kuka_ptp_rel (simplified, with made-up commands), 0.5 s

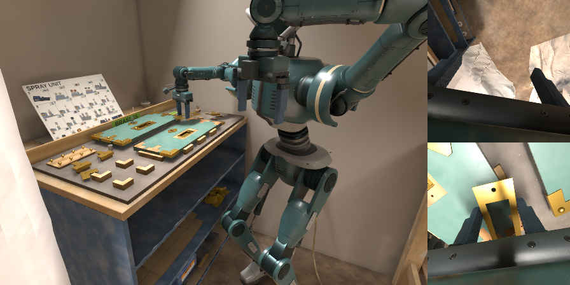R joints 98 118 -93 128 -91 96 0, 222 -481 89, -1 -1 -100, 17 -99 1, 55. L joints -22 138 43 106 -45 88 -138, 385 238 301, 0 0 -100, 0 100 0, 110. Torso joints 374. Base. Camera 779 650 461, -51 -77 -39, -84 55 -1

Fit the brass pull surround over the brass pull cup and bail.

R: PTP_REL {A1 -1.02, A2 -19.34, A3 -1.94, A4 8.24, A5 1.06, A6 -3.65, A7 11.83}
R: GRIP(45.4)
L: PTP_REL {A1 -0.04, A2 -0.04, A3 -0.04, A4 0.16, A5 -0.08, A6 -0.15, A7 0.07}
SET_torso({t1 1.1})
